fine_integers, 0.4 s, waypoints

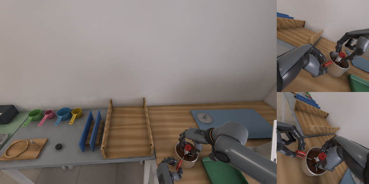R 489 -188 92, 0 1 -100, 71 70 0, 33, tips 17 22 123, 26 72 124, 6 72 124, -13 40 66. L 420 -133 47, 54 -67 -50, -78 -63 0, 18, tips 17 -29 123, 25 -64 125, 6 -64 124, -13 -40 66. Base. Camera 137 9 648, 81 8 -59, 10 -99 0
48866,-18784,9185,-12150,-28938,-81,3306,1698,2203,12327,2578,7163,12441,560,7155,12440,-1313,4044,6632,41958,-13309,4657,21701,-10315,12450,1815,1690,-2933,12336,2507,-6413,12460,560,-6383,12447,-1312,-4039,6646,0,0,0

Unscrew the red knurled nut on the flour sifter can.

48857,-18651,9048,-19106,-24916,-27,3332,1710,2215,12329,2586,7151,12444,560,7183,12445,-1333,4029,6574,41957,-13221,4644,21703,-10313,12452,1810,1681,-2891,12321,2484,-6388,12452,560,-6402,12455,-1319,-4038,6686,-3,1,-3
